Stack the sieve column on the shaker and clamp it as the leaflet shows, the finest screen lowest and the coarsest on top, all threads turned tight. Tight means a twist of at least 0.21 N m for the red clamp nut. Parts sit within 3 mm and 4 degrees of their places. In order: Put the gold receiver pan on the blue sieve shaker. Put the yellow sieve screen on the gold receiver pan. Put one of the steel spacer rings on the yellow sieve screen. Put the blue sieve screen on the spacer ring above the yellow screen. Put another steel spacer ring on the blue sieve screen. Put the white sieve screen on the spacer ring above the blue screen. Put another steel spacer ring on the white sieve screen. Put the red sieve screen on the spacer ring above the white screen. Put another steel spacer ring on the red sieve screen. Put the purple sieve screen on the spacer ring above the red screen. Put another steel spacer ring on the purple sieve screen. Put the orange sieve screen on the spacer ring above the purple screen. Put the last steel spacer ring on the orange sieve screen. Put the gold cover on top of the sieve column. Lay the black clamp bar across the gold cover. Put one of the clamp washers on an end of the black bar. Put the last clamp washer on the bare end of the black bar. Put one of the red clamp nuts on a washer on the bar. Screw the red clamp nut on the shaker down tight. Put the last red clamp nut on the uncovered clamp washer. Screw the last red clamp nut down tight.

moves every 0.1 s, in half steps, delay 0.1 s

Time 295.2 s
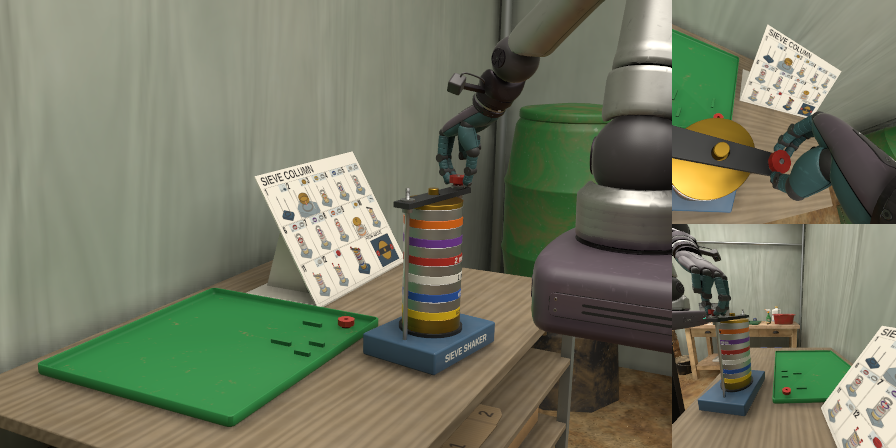C513 R552563612500600499451501587023t514526624i524563626m507563625r490541557l479541551e602455530

R498498494500556500500r499501499l500501499e418488464
R497498492500562500500
R495498494500570500500
R496498495502578499500
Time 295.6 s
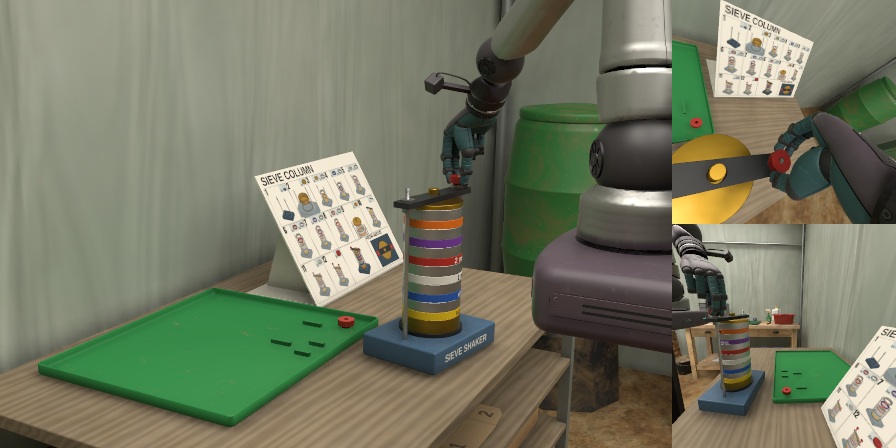C513 R553563612499600499482501598023t514526624i524564626m507563625r490542556l478542551e590454525

R496498495502590499500
R495498496502608499500e445512526
R495498496500624497500
R495498496500634497500
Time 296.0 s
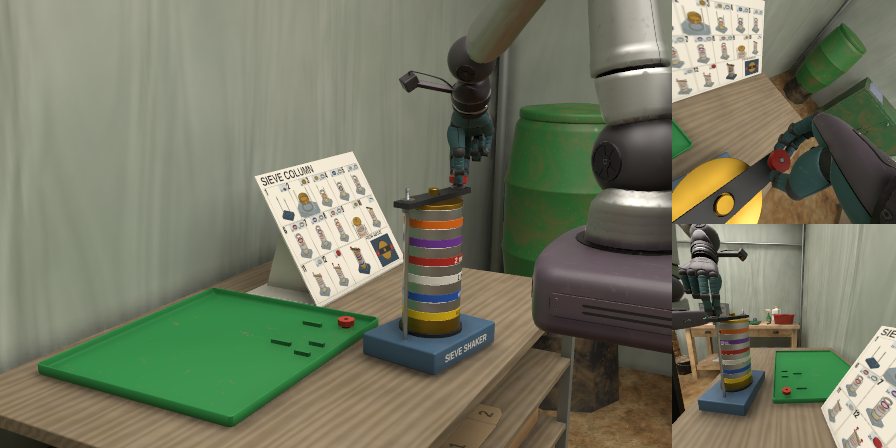C513 R553563612499600499524501597023t515526624i524564626m507563625r490542556l478542551e583454525

R493498498500638497500
R493498498500640497500
R493498498499640498500e430552577
R493498498499640498500
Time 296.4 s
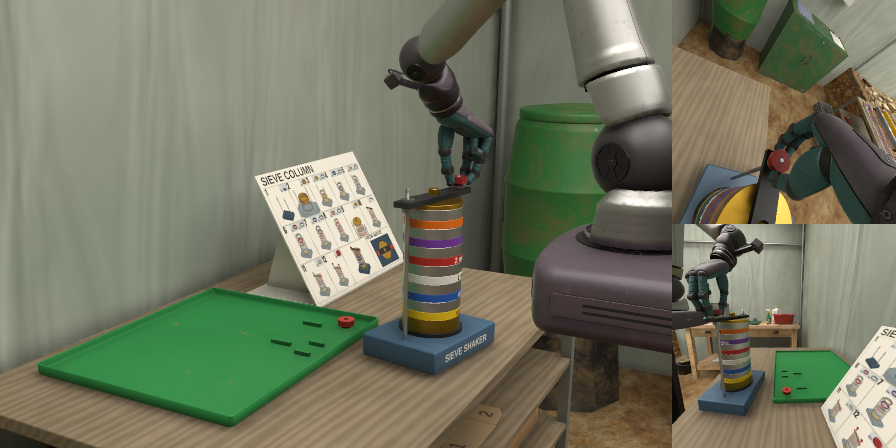C513 R553563611499600500588501547023t515526624i524564626m507563625r490542556l478542551e569461538

R494498499499630498500
R494496499499610498500t506517495i498487496r500501500
R496496501500580500500
R496496501498548501500
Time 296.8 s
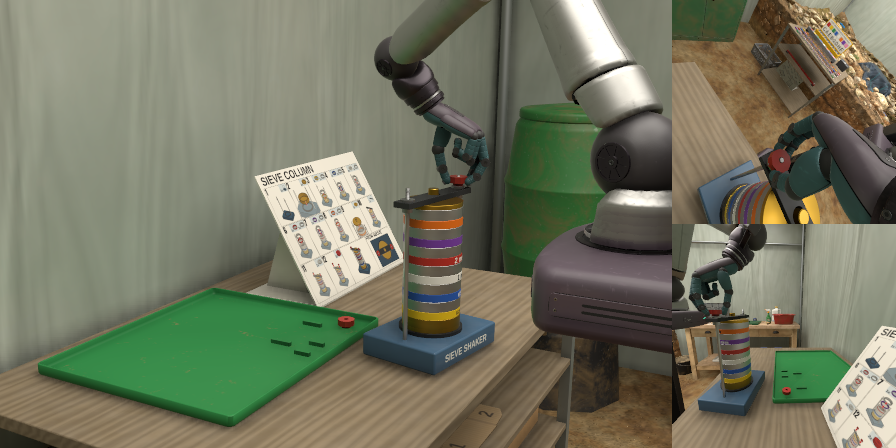C513 R553563611500600500599500487023t515526624i524564626m507563625r490542556l478542551e563468546

hold
hold
hold
hold
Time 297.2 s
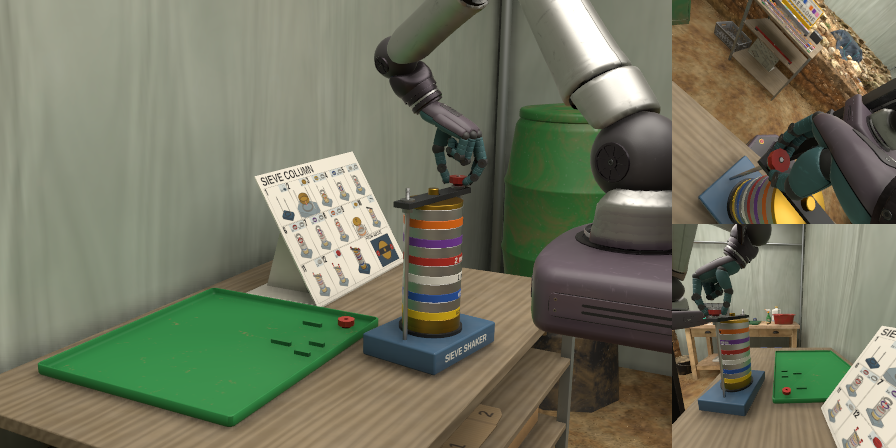C513 R552563611500600499594500466023t516526624i524564626m507563625r490543556l478542550e562470549

R498498501501476502500t504513497i498489497m499493497e508490491
R498498501501450502500t501505499i499496499m500497499
R498496501501412502500t500499500i500501500m500501500
R497496502501382502500t499497500i500503500m501503500
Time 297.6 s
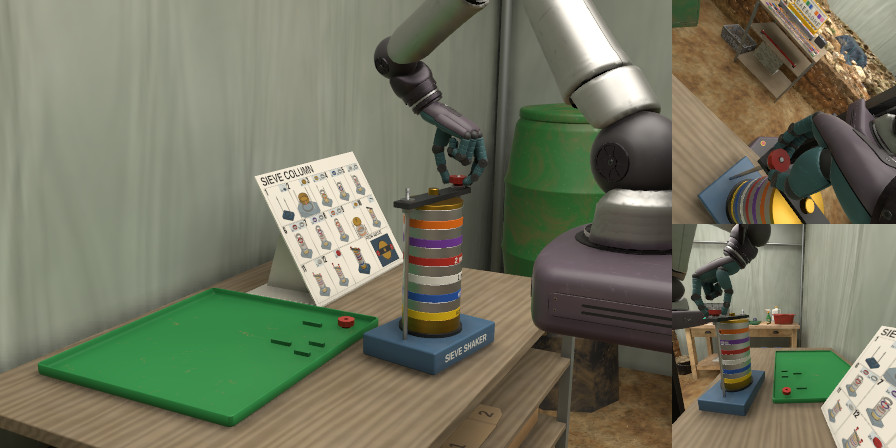C513 R553563611500600500598500480024t517525624i524565626m506563625r490543556l478542550e564468546

R498498501502360499500t500495500i500504500m500505500e555444424
R497498500502350499500t500494500i500508499m500508499r500498504l500499501
R498498497502348499500t499498500i500506499m500507499r500499503l501498505
R499498496502348499500i500502499m500504500r500497504l500499504
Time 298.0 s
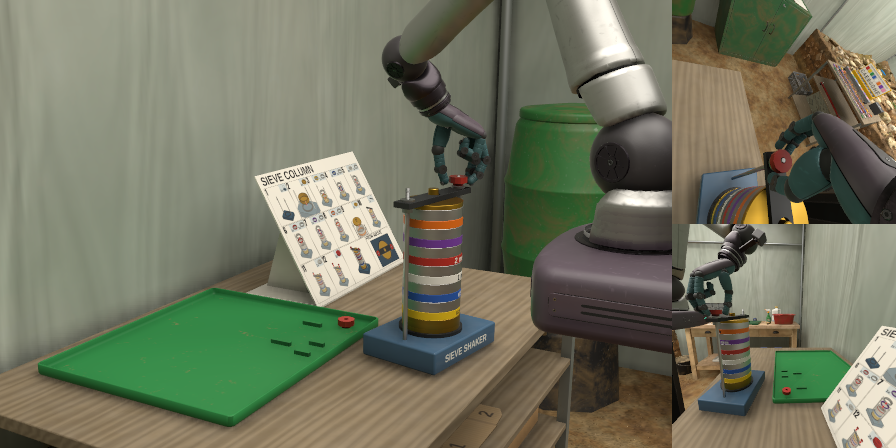C513 R552563612499600500586501551037t516520624i524572626m506571625r490542558l478541551e573459535

R501498494502350499500m500500501r500499505l501499506
R500498493500354500500m500499500
R501498494500374500500m500499500r500501503l501499504
R500496497503398500500r500500502l500500502
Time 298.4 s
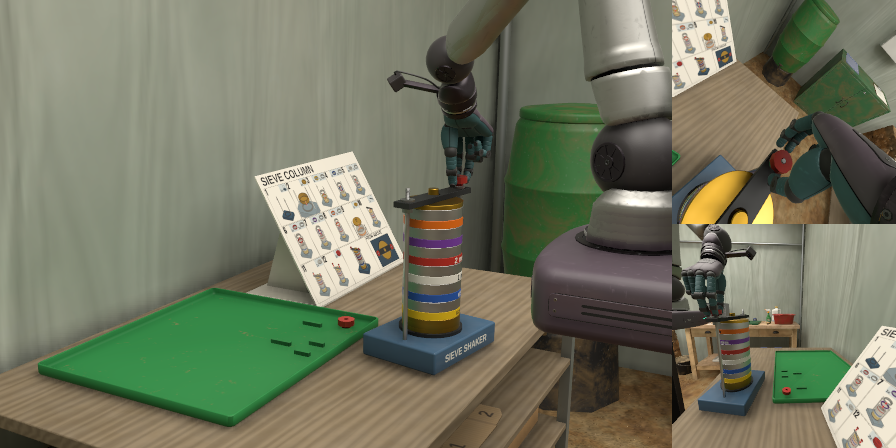C513 R552563611500600498523502597037t515521624i524573625m507573625r490540564l479539558e584454525

R502496499503418500500r500500502l500500501
R501496502503428500500
R503498500503434500500
R504498502503434500500
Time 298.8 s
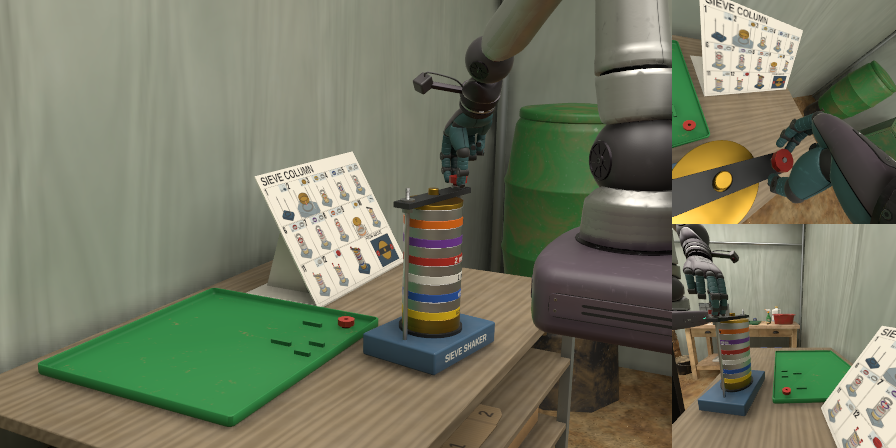C513 R552563611500600499476501597037t515521624i524573625m507573625r490540566l479539559e593454526

R503498500501434502500e596516538
R504496502501434502500
R501496502501432502500e607532547
R500496500501414502500
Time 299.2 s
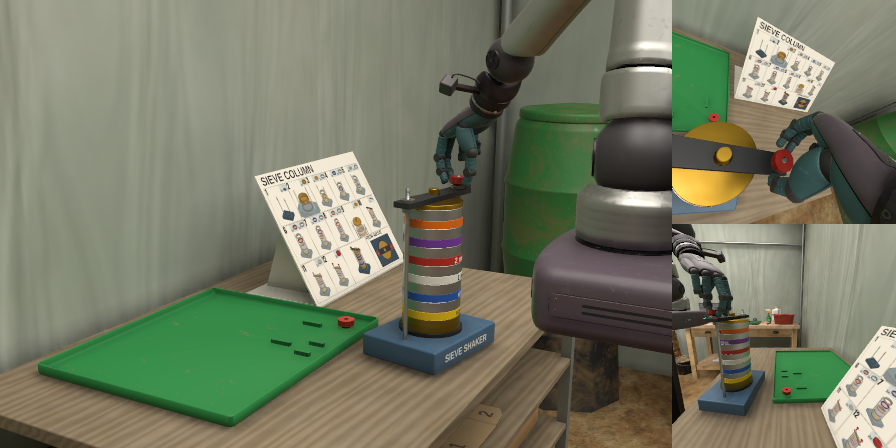C513 R552563611501600499444501583037t515521624i524573625m507573625r490540566l479539559e608457532

R500496500501390502500
R501494502501368504500
R504494502501356504500
R505496504501350504500
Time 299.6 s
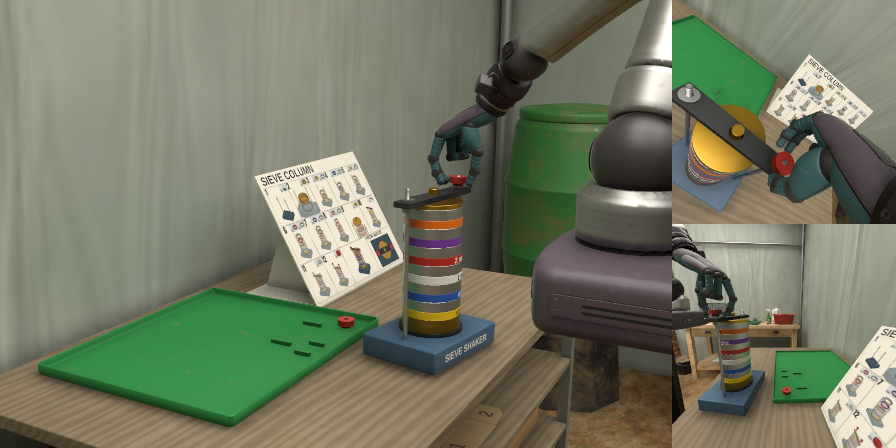C513 R551563611501600499407501537037t515521624i524573625m507573625r490540566l479539559e632473548

R506500501501348502500t500502500i500499500m500497500
R503502500501364502500t500504500i500496500m500495500
R502502499500388500500t500504500m500495500
R500504497499424498500t500504500i500496500m500495500
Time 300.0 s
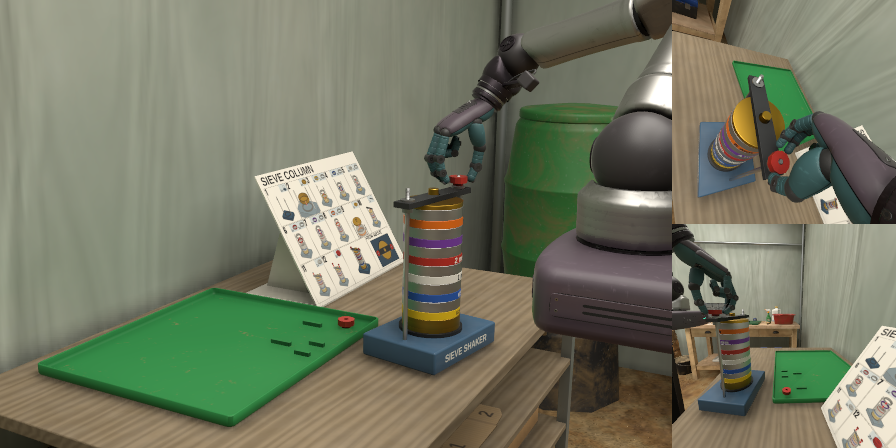C513 R552562612499600501408500461031t515523624i524570625m507569625r490540566l479539559e635491566

R499504496499456498500t500499500i500496500m500495500
Ri500496500m500495500
Ri500496500m500499500
R500500497500514497500i499496500
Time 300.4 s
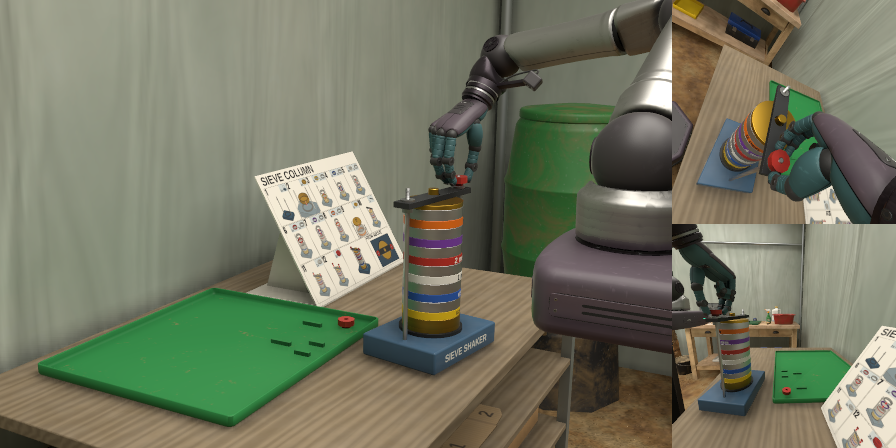C513 R552563612499600500421499439027t515522624i524565625m506564626r490540566l479539559e632495570

R502500499500540500500i499496500
R502500496500576500500t500506499i499499500m500496499
R500500497500608500500t501513498i499496499m499493498r500500497l500500498
R500498497500632500500t501518495i499493497m499490496l501500497
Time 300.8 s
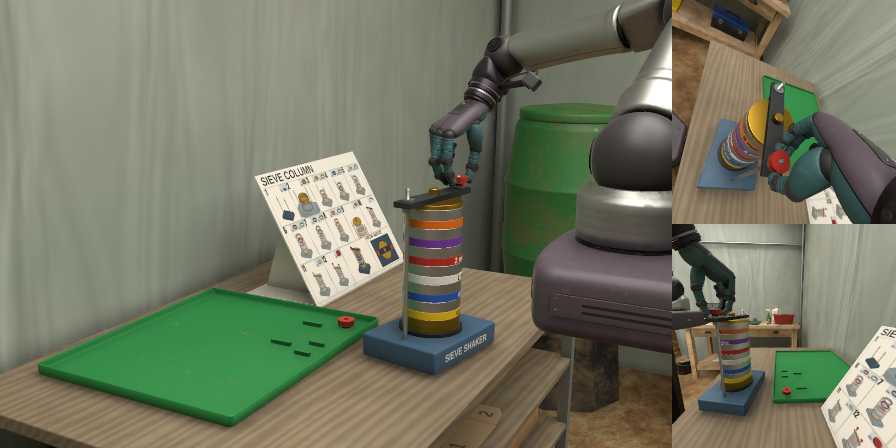C513 R552563612500600500412500453026t515523624i524564626m507564626r490540566l479539559e635492566

R500498497500644500500t502517496r500500497
R500500497500650500500t502518496i499492498m500490497r500500497l501501497
R500500497500650500500t502517496m500490496
R502500496503632500500r500500497l500500498
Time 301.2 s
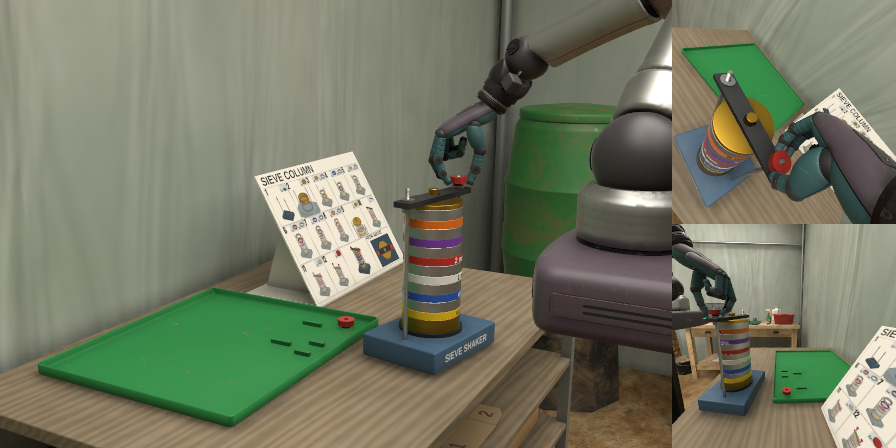C513 R552563612501600499406501535023t514525624i524563625m506563626r490540561l479540555e627468544

R502498496503606500500r500501497l500500498e353414410
R502498496503582500500
R502498496501568502500t504517496r500501497l500501498e392464446
R501498494500562500500
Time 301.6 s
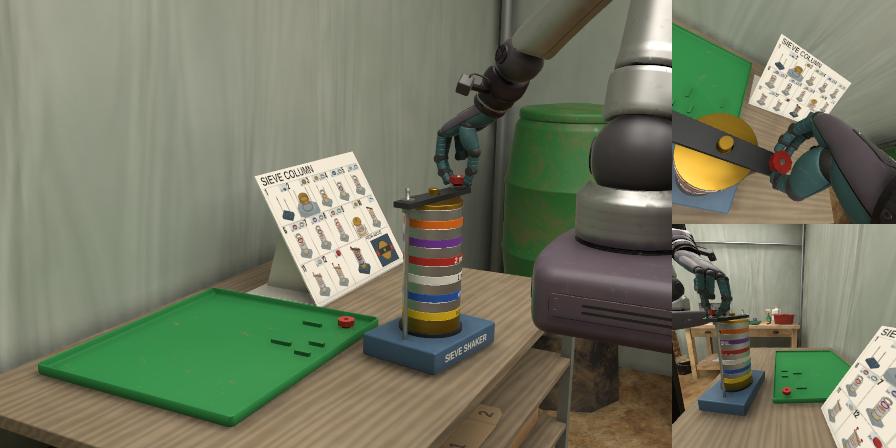C513 R552563612500600499438501579023t513525624i524563625m506564625r490541559l479540553e609457534

R501498494500560500500e408482456
R499498496502560499500r500501499l500501499
R499498496502560499500e428494471
R499498496502562499500
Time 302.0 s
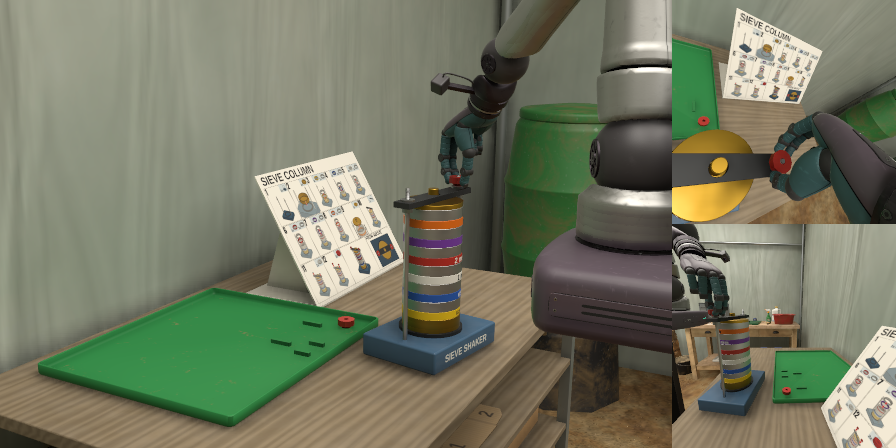C513 R552563612499600499472500596023t514526624i524563625m506564625r490542556l478541551e591454525

R499498496500564497500
R499498496500580497500
R499498496500602497500
R498498497500624497500
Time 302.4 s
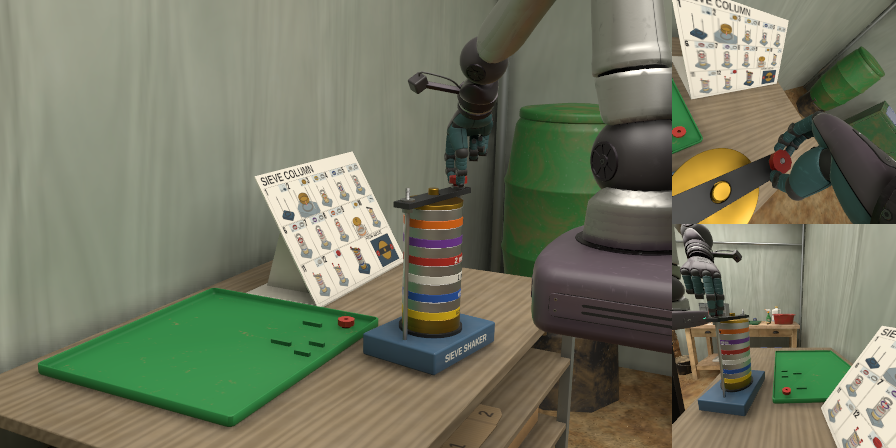C513 R552563612499600499503501600023t514526624i524564626m506565626r490542556l478542551e585454524

R498498497500640497500t504515496i498490497m499488496r499501499e425528553
R498498497500648497500
R498498497500650497500
R496498495498650497500
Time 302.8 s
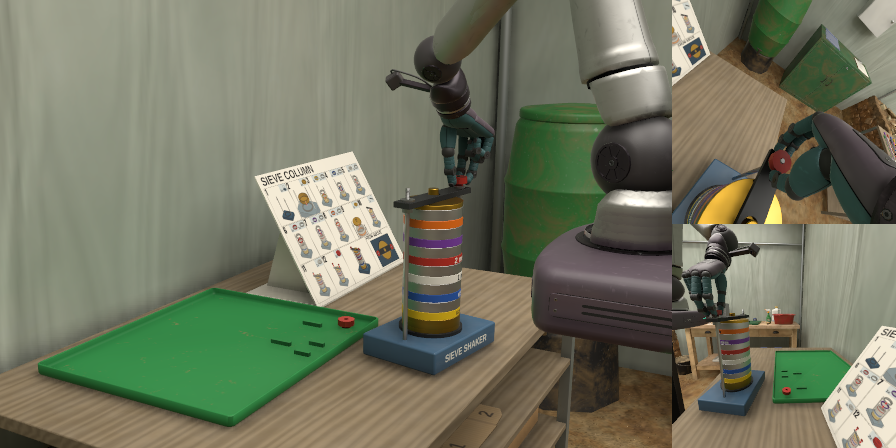C513 R553563612498600500575501566023t515525624i524563625m506564626r490543556l478542551e571459533

R496498495498650497500
R495498496496636498500e444562579
R495498496497614500500
R495498496497580500500
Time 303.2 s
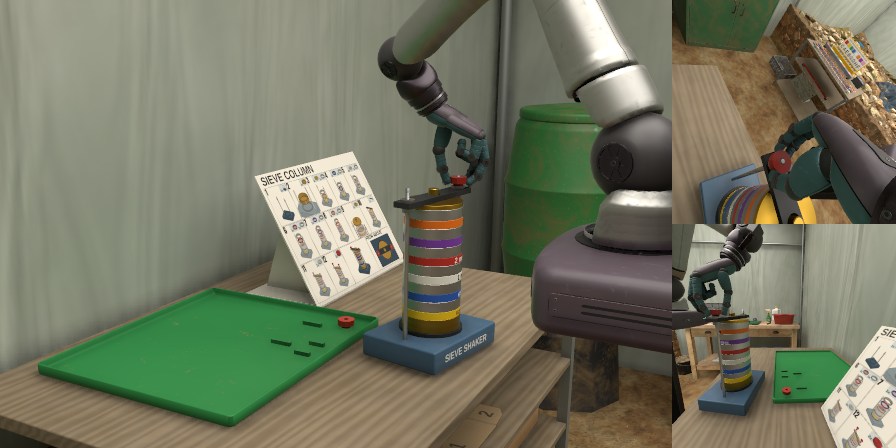C513 R553563612499600501600501493023t516525624i523563625m505564626r490543556l478542551e562468545

Rt502516496i499492497m500490496
R495498496497506500500t501508499i499496499m500495499
R496496498500472500500t500499500i499500500m500501500
R496498498500434500500t500497500i500502500m500502500
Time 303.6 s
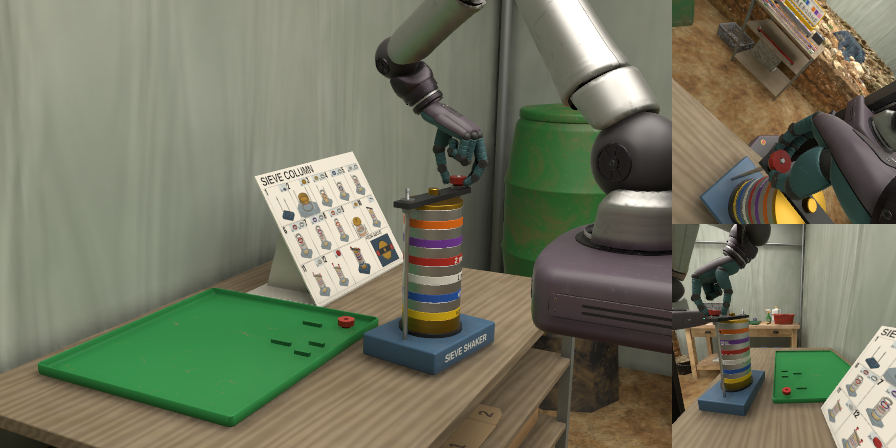C513 R553563612500600500595500470024t516525624i523564626m505564626r490543556l478542551e561470547

R496498498500400500500t499495500i500503500m500504500
R498498497499374498500t499494500i500507499m500508499r500498502l500499502e547448435
R498498497499360498500t499498500i500507499m501508499r500499504l501498503
R500498497500356500500m501504499r501497505l501498506
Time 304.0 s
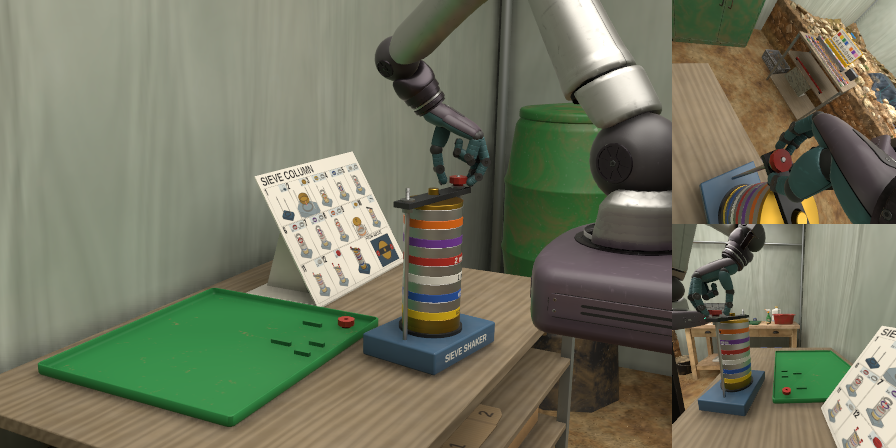C513 R552563612499600500598501522036t515520624i523571625m505571626r490542557l478541552e566462538

R500498497500354500500t500502500i500501500m501500500r500499506
R499498496502356499500
R499498496502356499500m500499500r500501503l500500502
R499498496502370499500i500499500r500500502l500500502
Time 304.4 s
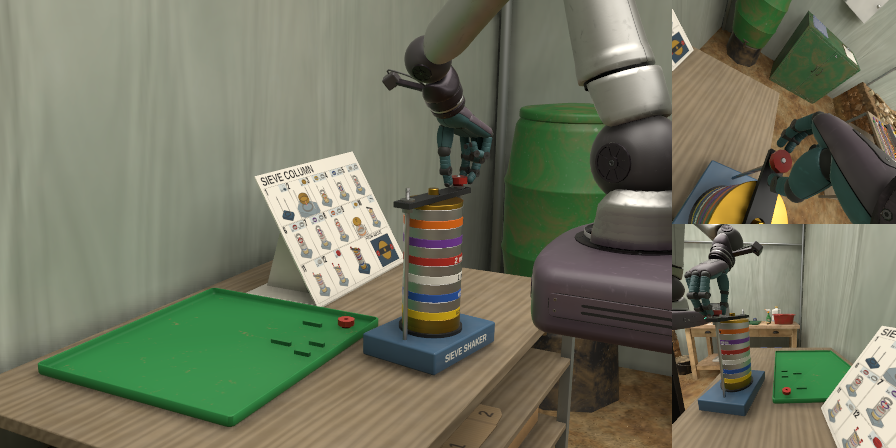C513 R552563612499600499561501579037t515521624i523573625m507573626r490540563l479539557e575457529

R500498497503392500500r500500502
R502498499503412500500
R502498499501424502500r500500501
R503498500501430502500
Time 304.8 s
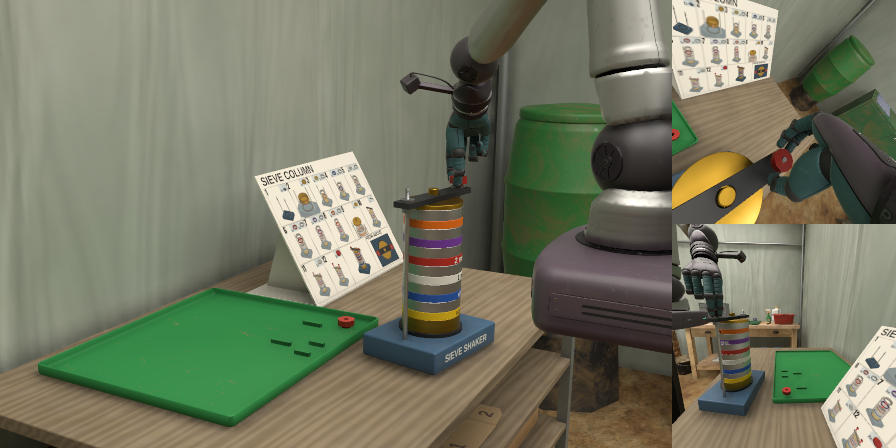C513 R552563611500600499502501600036t515521624i523572625m506573625r490540565l478539559e585454524

R504498502501432502500
R504498502503434500500
R504498502503436500500e589512536
R504496502503434500500e594520540
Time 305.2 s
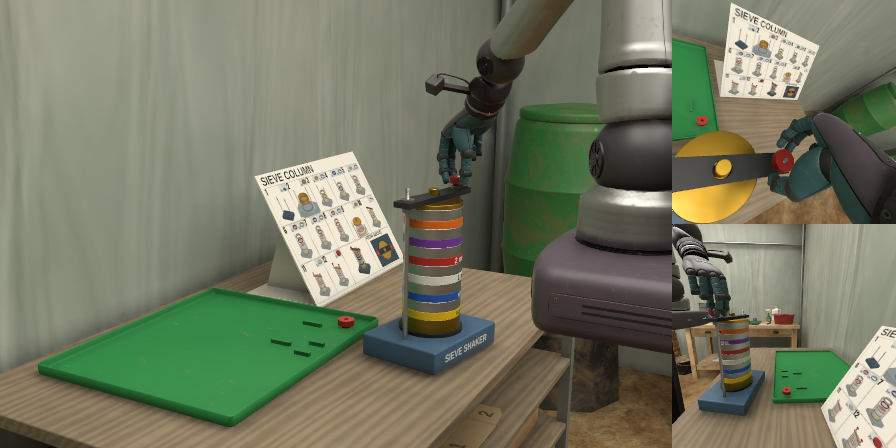C513 R552563611500600499465501593036t515521624i523572625m506573625r490540566l478539559e595454527

R501498502501424502500e608532552
R500496500501410502500
R500494500500396503500
R501494502501382504500
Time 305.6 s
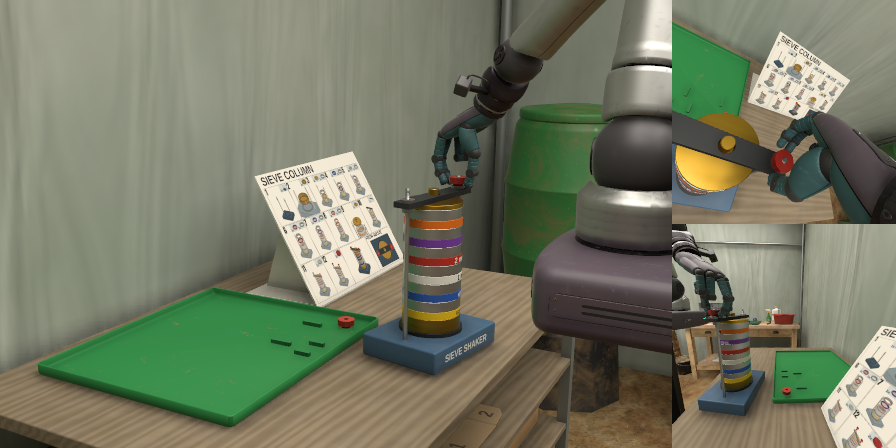C513 R552564611501600499431501572036t515521624i523572625m506573625r490540566l478539559e611458535

R503494500502368503500
R504496502502360503500
R504498502501364502500t500505500i500496500m500495500
R503502500500382500500t500502500
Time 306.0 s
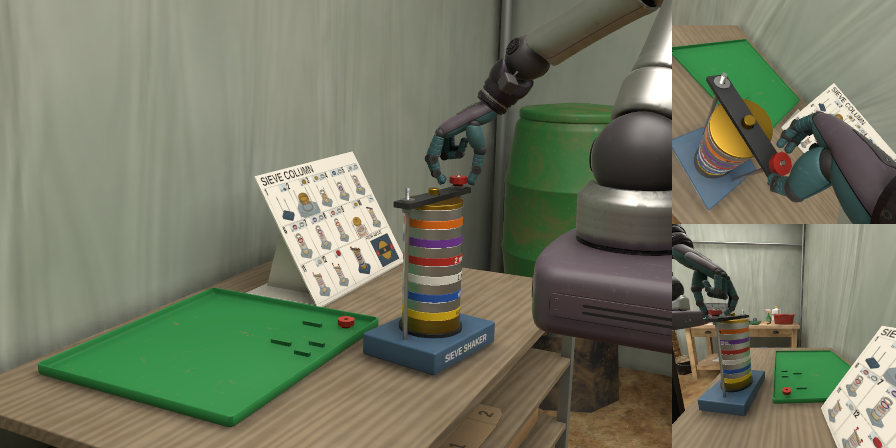C513 R552562611500600500400500503036t515521624i523572625m506572625r490540566l478539559e633478555

R502504499500410500500t500499500i500496500m500495500
R500504497499444498500i500496500m500495500
Ri500496500m500495500
Ri500496500m500495500
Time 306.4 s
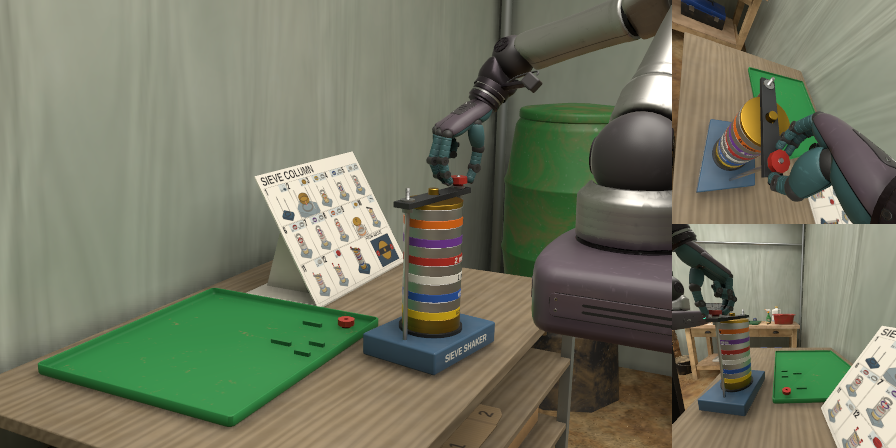C513 R552563612499600500410500457029t515522624i523567625m506565626r490540566l478539559e632487564

R500500497500496500500i500496500m500500499
Rt500505499i500499500m500498499
Rt500511498i500498499m500495498r500500498l501500499
Rt501515497i499495498m499493498r500500497l501500497
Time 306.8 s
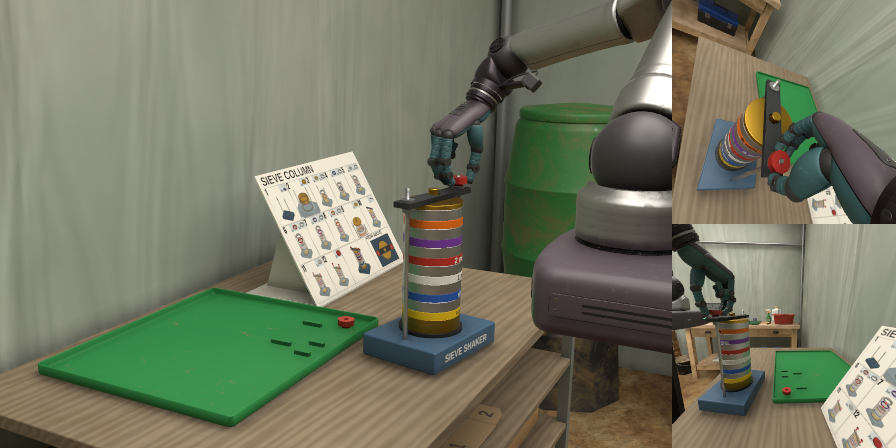C513 R552563612500600500411500454026t515524624i524565625m507564625r490540565l478539559e632488565

Ri499494498m499493497r500500497
Rt501514497i499493498m500491497r500500497l501500497
Rm500491497r500500497
R502498496r500500497l500500498
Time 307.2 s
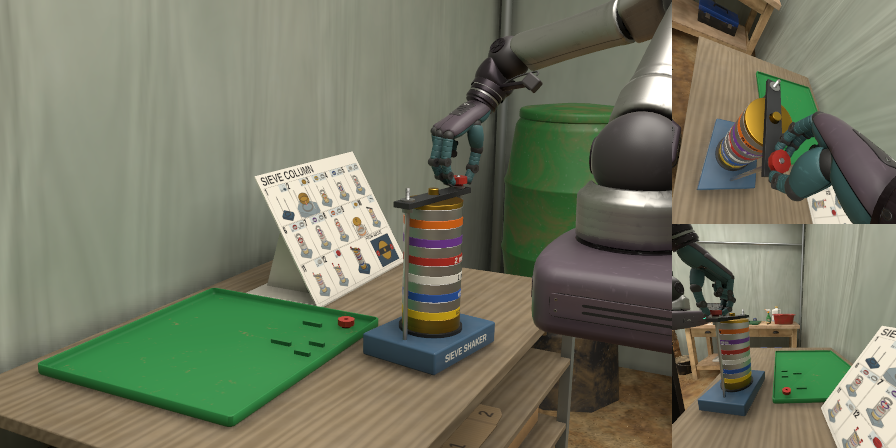C513 R552563612500600500411500454024t515525624i524564625m506563625r490540561l479540555e632488565

Rt501515497r500500497l500500498
hold
Rr500501498l500501498
Rt501515496i499493498r500501498l500501498
Rt501516496m500490496
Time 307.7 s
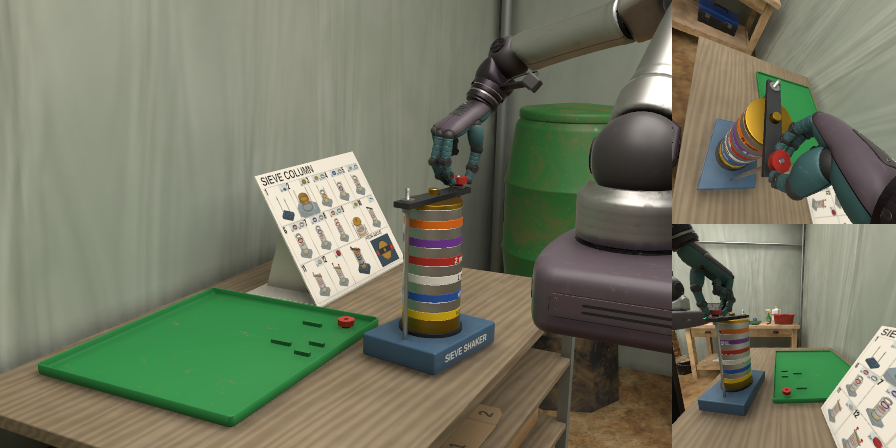C513 R552563612500600500411500454024t515525624i524564625m506564625r490541558l479540552e632487565

Rr500501499l500501499
hold
R502498496500516500500r499501499l500501499
R502498496500538500500
R502498496500572500500
R500498497500604500500r500501499
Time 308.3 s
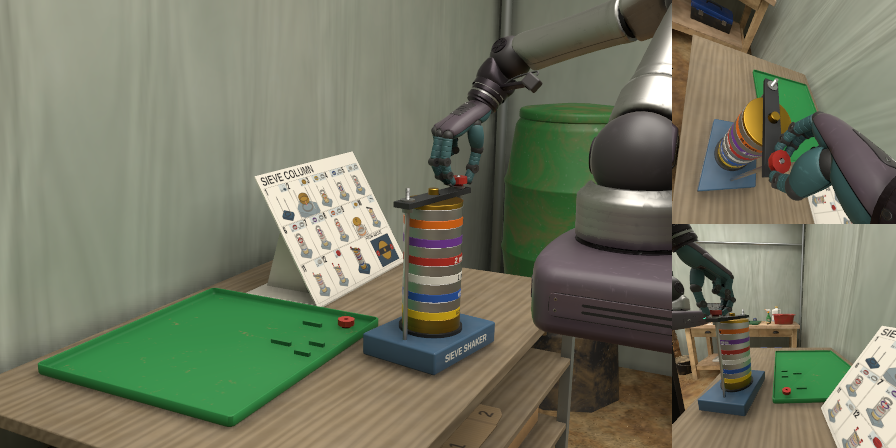C513 R552563612500600500408500461024t515525624i524564625m507564625r490542556l478542551e633486563

R500498497500628500500
R502498496500638500500
R502498496500636500500
R502500496500626500500
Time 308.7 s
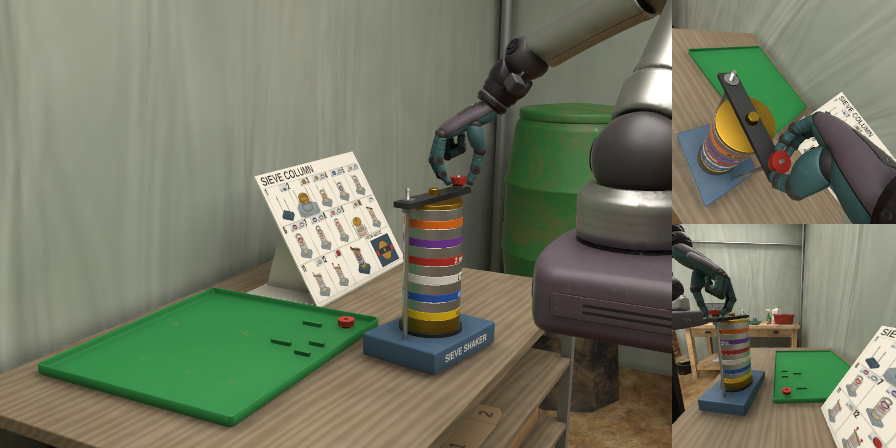C513 R552563612500600499402501520024t514525624i524563625m507564625r490543555l478542551e630472549

R502500496503614500500
R502498496503596500500t504516496r500501500e366438420
R502496496503580500500
R501498494501568502500e402474448
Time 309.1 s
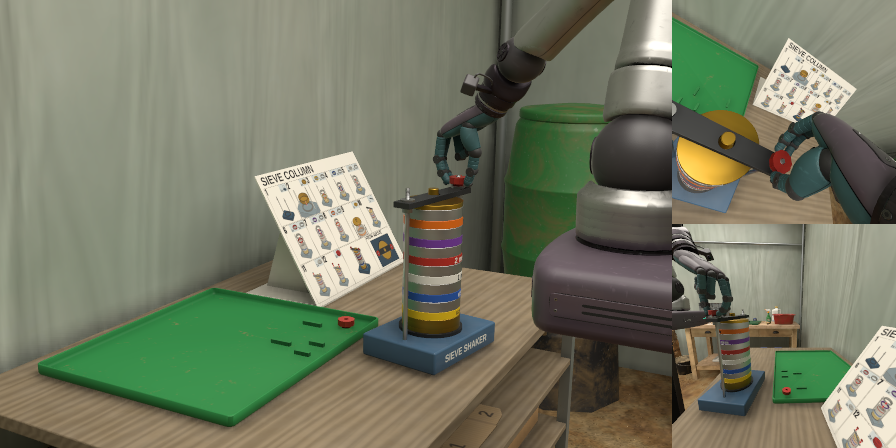C513 R552563612501600499434501575023t513525624i524563625m507564625r490543555l478542551e609457534

R501498494501562502500
R501498494501560502500e420488463
R500496493500562500500
R500496493500564500500t504516496m499488496
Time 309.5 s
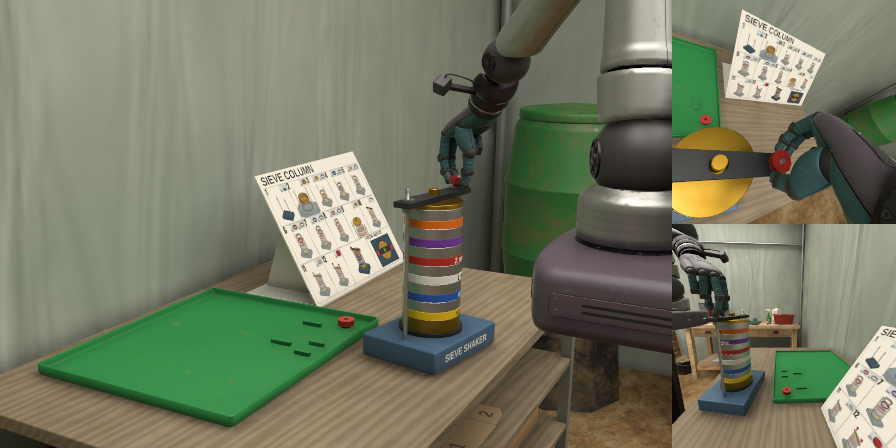C513 R552563612500600499465501594023t514526624i524564625m507564625r490543556l478542551e594454527

R499496496502566499500e444500482
R499498496502568499500
R499498496502584499500
R498498497502608499500
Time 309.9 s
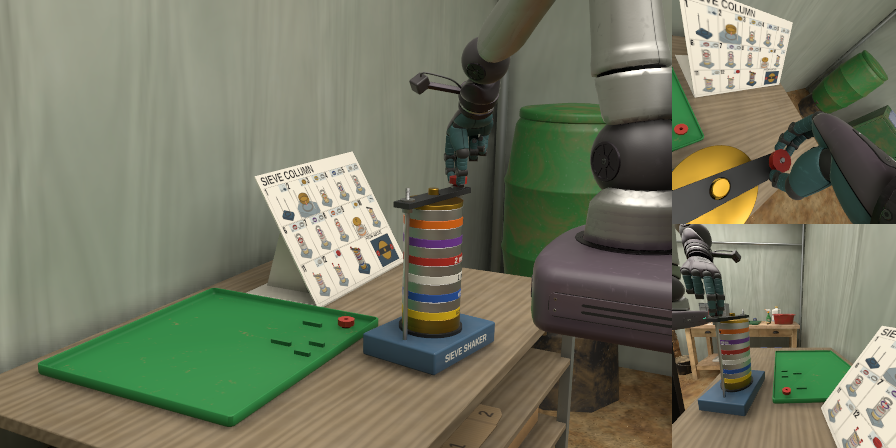C513 R553563612500600499504501600023t515526624i524565625m506565626r490543556l478542551e583454524

R498496497502628499500
R498496497502640499500
R498498497502644499500
R498498497500644497500
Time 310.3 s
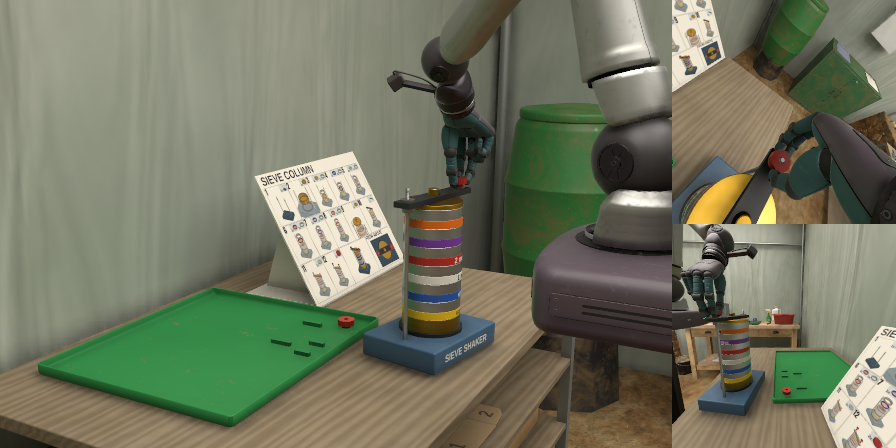C513 R553563612499600500566501575023t516526624i524565625m506564626r490543556l478542551e571458530

R496498495499644498500
R498498497499644498500
R496496498500630500500
R496496498500608500500
